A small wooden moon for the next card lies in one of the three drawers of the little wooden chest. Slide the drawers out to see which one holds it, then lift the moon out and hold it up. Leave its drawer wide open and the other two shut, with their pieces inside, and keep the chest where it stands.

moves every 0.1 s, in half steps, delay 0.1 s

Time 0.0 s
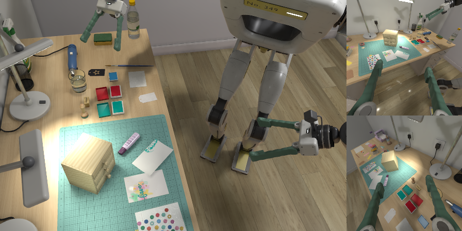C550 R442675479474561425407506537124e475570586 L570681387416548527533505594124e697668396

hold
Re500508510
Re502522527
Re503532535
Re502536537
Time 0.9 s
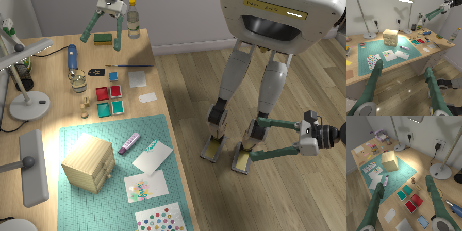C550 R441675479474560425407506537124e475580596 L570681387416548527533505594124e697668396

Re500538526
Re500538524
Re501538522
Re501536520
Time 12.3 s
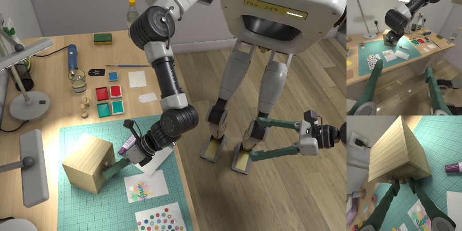C550 R458729381429568482530553579027e491630445 L570681387416548527533505594124e697668396

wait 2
R500500500
R502500500
R504504499
R515504494
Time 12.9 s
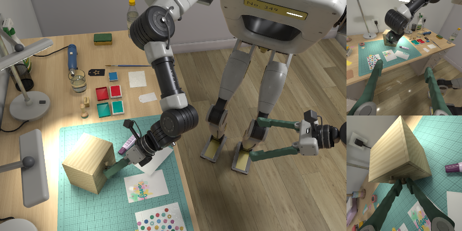C550 R458729381429568482530553579013e491630445 L570681387416548527533505594124e697668396

R528504488
R539504486
R543504484
R547504483
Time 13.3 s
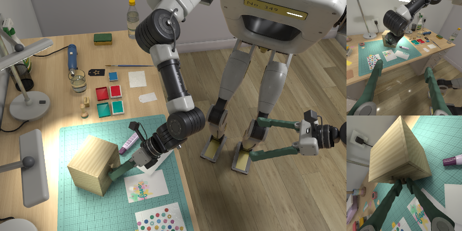C550 R464729378428567482530553579013e495632444 L570681387416548527533505594124e697668396

R547504483
R541504486
R532504489
R519504493
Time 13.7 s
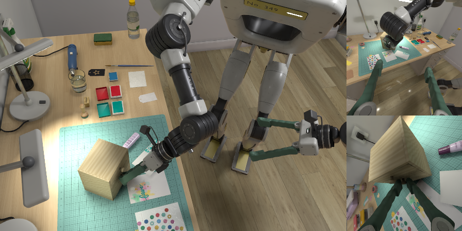C550 R472729375428567482530553579013e503634441 L570681387416548527533505594124e697668396

R510504498
hold
hold
R502502500500500498540 L500500500500500500460
R504500501500500498540 L500500500500500500460
